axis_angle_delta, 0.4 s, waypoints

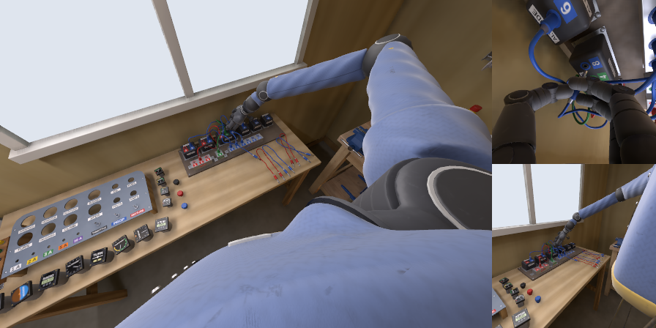R 890 -256 127, 49 37 -79, -81 53 -25, 0, tips 0 -13 159, 15 0 159, -15 14 161. Base. Head -24 57. Camera 122 -37 865, 50 -22 -84, -40 -92 0

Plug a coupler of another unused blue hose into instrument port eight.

position: 0.8 0.4 -1.9; rotation: -0.31 -0.76 -0.56 0.1; thumb: 0.0 0.5 -0.3; index: 0.0 -0.1 -0.1; middle: 0.0 -0.7 -0.3
base: 0.0 0.0 0.0
head: 0.1 0.0
